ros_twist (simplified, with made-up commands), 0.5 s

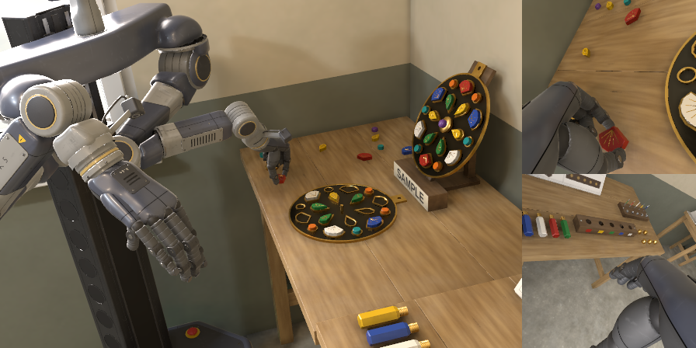R 478 -350 313, 0 0 -100, 100 0 0, 96, tips 15 -12 123, 21 106 124, 4 106 125, -13 107 122, -28 104 102. L 249 311 44, 0 0 -100, -2 -100 0, 14, tips 15 -25 124, 15 -65 125, 7 -44 70, -10 -40 62, -21 -39 56. Base. Camera 969 -790 752, -51 72 -47, 84 52 -12

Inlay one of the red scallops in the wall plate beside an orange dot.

right_twist: {linear: {x: 0.000, y: 0.000, z: 0.000}, angular: {x: 0.00, y: 0.00, z: 0.00}}
right_gripper: {position: 0.096}
right_thumb: {thumb_x: 0.000, thumb_y: 0.000, thumb_z: 0.000}
right_index: {index_x: 0.000, index_y: 0.000, index_z: 0.000}
right_middle: {middle_x: 0.000, middle_y: 0.000, middle_z: 0.000}
right_ring: {ring_x: 0.000, ring_y: 0.000, ring_z: 0.000}
right_little: {little_x: 0.000, little_y: 0.000, little_z: 0.000}
left_twist: {linear: {x: 0.172, y: -0.150, z: 0.020}, angular: {x: -0.01, y: -0.01, z: -0.11}}
left_gripper: {position: 0.000}
left_thumb: {thumb_x: 0.000, thumb_y: 0.000, thumb_z: 0.000}
left_index: {index_x: 0.000, index_y: 0.000, index_z: 0.000}
left_middle: {middle_x: 0.000, middle_y: 0.000, middle_z: -0.007}
left_ring: {ring_x: 0.000, ring_y: 0.000, ring_z: -0.008}
left_little: {little_x: -0.002, little_y: -0.001, little_z: -0.005}
cmd_vel: {linear: {x: 0.000, y: 0.000}, angular: {z: 0.000}}
